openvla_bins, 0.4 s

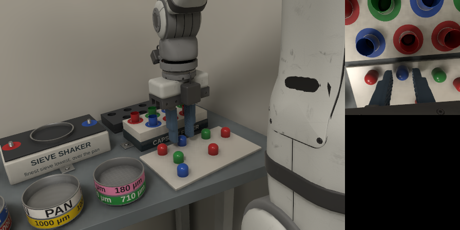R 18 37 585, 5 91 40, 82 -26 50, 29. Camera 305, -5 -91 -41

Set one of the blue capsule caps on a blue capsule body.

128 135 131 128 128 128 68
